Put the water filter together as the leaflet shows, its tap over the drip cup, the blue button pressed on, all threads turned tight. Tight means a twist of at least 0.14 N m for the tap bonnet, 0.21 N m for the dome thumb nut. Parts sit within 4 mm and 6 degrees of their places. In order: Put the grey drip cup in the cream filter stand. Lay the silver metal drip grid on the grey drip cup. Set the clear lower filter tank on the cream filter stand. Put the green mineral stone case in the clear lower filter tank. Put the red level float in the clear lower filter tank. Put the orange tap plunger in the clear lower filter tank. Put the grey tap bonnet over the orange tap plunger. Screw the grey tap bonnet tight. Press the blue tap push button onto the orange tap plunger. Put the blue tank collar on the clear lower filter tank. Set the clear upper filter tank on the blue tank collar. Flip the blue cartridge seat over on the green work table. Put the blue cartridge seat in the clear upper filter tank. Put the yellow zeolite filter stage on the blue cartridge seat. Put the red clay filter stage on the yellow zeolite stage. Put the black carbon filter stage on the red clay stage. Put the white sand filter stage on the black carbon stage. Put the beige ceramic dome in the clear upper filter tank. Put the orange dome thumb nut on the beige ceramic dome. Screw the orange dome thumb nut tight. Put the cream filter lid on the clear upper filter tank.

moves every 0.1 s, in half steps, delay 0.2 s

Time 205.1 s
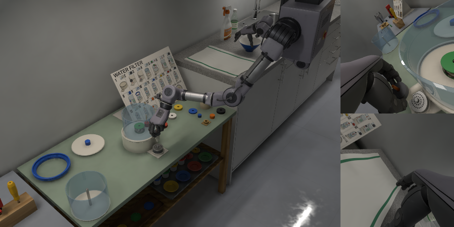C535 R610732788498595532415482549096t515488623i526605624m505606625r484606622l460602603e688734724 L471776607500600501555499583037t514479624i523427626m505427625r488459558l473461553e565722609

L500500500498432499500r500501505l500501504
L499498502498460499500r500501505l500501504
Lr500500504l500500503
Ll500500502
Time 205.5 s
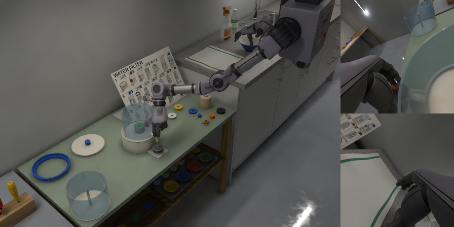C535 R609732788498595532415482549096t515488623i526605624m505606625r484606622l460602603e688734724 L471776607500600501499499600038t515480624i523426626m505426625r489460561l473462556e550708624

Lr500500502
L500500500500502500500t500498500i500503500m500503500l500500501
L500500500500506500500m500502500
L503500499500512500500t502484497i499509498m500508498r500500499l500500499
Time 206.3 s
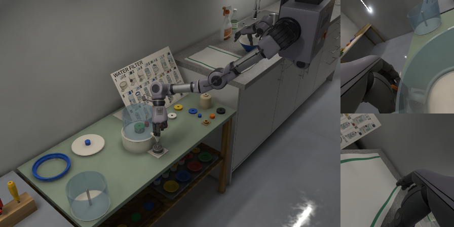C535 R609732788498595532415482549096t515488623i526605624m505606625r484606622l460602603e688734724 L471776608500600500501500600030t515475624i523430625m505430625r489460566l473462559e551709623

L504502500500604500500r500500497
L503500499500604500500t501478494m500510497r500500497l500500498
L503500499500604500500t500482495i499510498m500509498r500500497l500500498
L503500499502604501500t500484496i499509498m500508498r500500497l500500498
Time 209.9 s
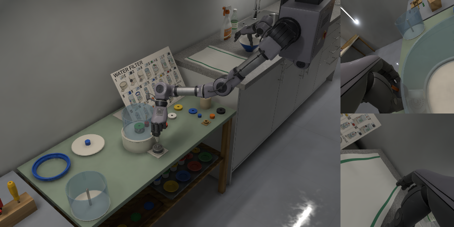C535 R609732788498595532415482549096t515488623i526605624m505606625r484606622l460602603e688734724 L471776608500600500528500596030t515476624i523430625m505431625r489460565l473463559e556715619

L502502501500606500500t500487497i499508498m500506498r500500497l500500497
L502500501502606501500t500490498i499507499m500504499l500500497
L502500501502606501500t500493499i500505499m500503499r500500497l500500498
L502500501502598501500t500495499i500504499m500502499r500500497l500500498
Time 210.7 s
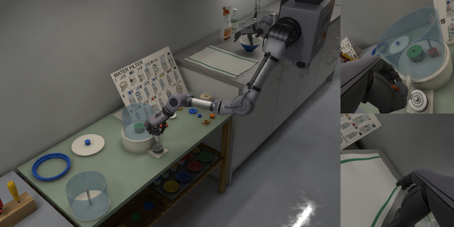C535 R609732788498595531415482549096t515488623i526605624m505606625r484606622l460602603e688734724 L472776608500600499600500499030t515475624i523430626m505430625r489459560l473462555e575723585

L500500500t500495499
L500500500500490500500t500498500i500502500m500501500
L500500500500476500500t500501500i500499500m500499500
L500502500500444500500
L500502500500410500500t501501500i500499500m500498500
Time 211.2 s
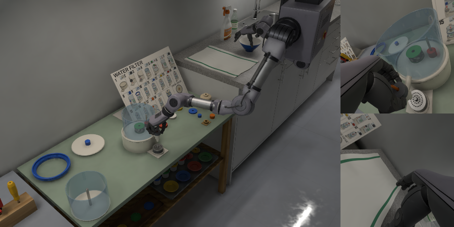C535 R609732788498595532415482549096t515488623i526605624m505606625r484606622l460602603e688734724 L472776608500600500600500501030t515475624i523430625m505431625r488459559l473461554e575722585

L499500502500392500500t501501500i500499500
L496498503498388499500t501503500i500497500m500497500
L497498501498390499500t500502500m500498500
L497498501497392501500m500499500
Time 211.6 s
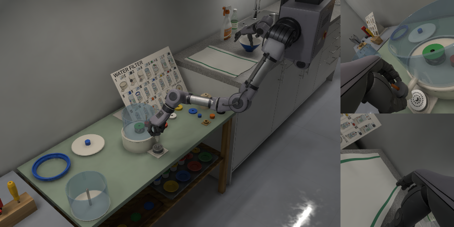C535 R610732788498595532415482549096t515488623i526605624m505606625r484606622l460602603e688734724 L472776608500600501585499553034t515477624i523428626m505429625r488459559l473461554e572725598

L499500502497404501500t500501500r500501502l500501502
L499500502498416499500r500501504l500501503
L500500500499430497500i500501500r500501505l500501504
L500498500499454497500t500501500m500499500l500500503
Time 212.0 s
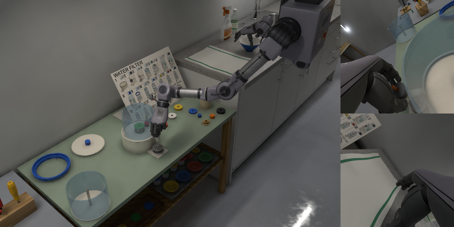C535 R609732788498595532415482549096t515488623i526605624m505606625r484606622l460602603e688734724 L471776608499600501526499597038t515479624i523425626m505427625r488459560l473461554e558717617

Lr500500503l500500502
hold
L503500499500500500500l500500501
hold
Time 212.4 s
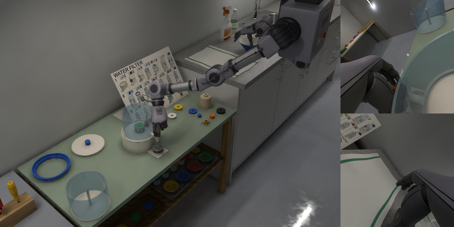C535 R609732788497595532415481549096t515488623i526605624m505606625r484606622l460602603e688734724 L471776608500600500493500600039t515480624i523426626m505426625r489460565l473462558e548704626

hold
L501502498500504500500t500499500i500502500m500501500
L501502498500510500500t500495500i500505500m500505500
L501500498500522500500
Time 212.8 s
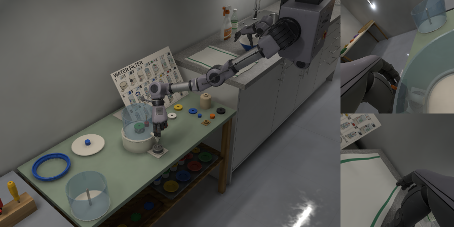C535 R609732788498595532415482549096t515488623i526605624m505606625r484606622l460602603e688734724 L471776608500600500492500600039t515480624i523426626m505426625r489460566l473462559e548705626

L500500500500536500500m500502500
L502502501500564500500t501485496i499508498m500506498r500500498l500500498
L502502501500590500500t502475492i499513496m500510496r500500497
L503502499500602500500t501479494i499511497l500500497
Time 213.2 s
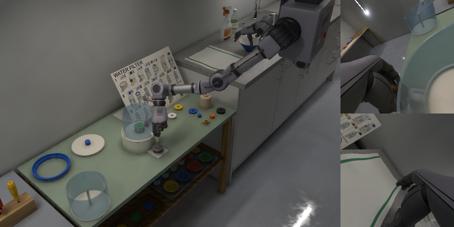C535 R609732788498595532415482549096t515488623i526605624m505606625r484606622l460602603e688734724 L471776608500600500507500600032t515477624i523430626m505430625r489460566l473462559e553711622

L504500497500602500500t501482495r500500497
L504500497502606501500t500483496m500509498r500500497l500500498
L502500496502606501500t500485496i499509498m500507498l500500498
L502500496502606501500t499488497i499508498m500506498r500500497l500500498
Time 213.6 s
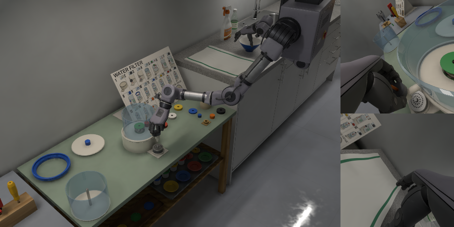C535 R609732788498595532415482549096t515488623i526605624m505606625r484606622l460602603e688734724 L471776608501600500568500574028t516474624i522431625m505431624r489460563l473462556e568723606

L502500496500598500500t499490498i500506499m500505499l500499498
L501500498502564501500t499492498i500505499m500504499r500499497l500499498
L501500498502526501500t499493499m500503499l500499498
Lt499495499i500505499r500499498l500499498
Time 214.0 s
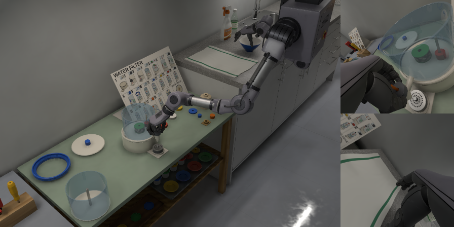C535 R609732788498595531415482549096t515488623i526605624m505606625r484606622l460602603e688734724 L472776608501600499600499510029t516474624i522431625m505431625r489460559l473462554e575723588

Lt499496499i500504499m500503499r500499499
L501500498500498500500t499497499i500503499m500503499r500499500
L501500498500490500500t500499500i500501500m500501500r500500501l500500501
L501500498500474500500t500499500i500499500m500499500
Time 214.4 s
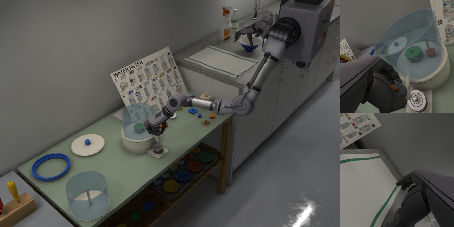C535 R609732788498595532415482549096t515488623i526605624m505606625r484606622l460602603e688734724 L472776608500600500600500498030t515475624i522431625m505430625r488458557l472461552e575722585

L499500497500442500500t500501500
L499502497500410500500i500499500m500499500
L497500501500392500500t500501500m500498500
L498500504500390500500t500503500i500497500m500496500
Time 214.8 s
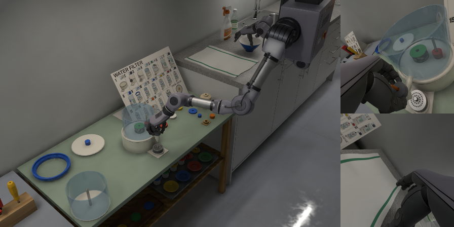C535 R609732788498595532415482549096t515488623i526605624m505606625r484606622l460602603e688734724 L472776607500600500598500518032t515476624i523429626m505429625r488458557l472461552e575724589

L496498503498388499500t501503500m500498500
L497498501498392499500
L499498502498402499500t500501500r500501504l500501503
L499498502498416499500r500501505l500501504
